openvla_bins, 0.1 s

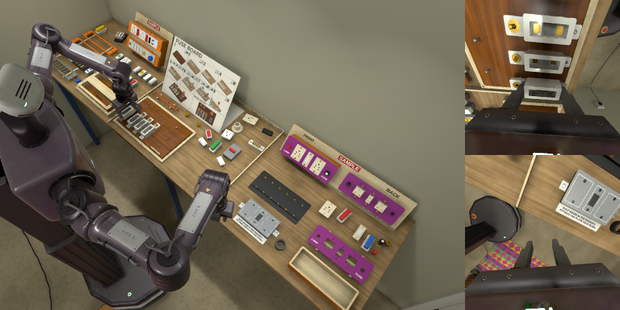R -52 233 1197, -1 53 85, 98 16 -10, 37. L -514 -214 1562, -20 37 91, -67 63 -40, 67. Base. Camera 1270, 0 -53 -85

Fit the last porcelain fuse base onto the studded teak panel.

128 128 128 128 128 128 87 128 129 129 128 128 128 133 128 128 128
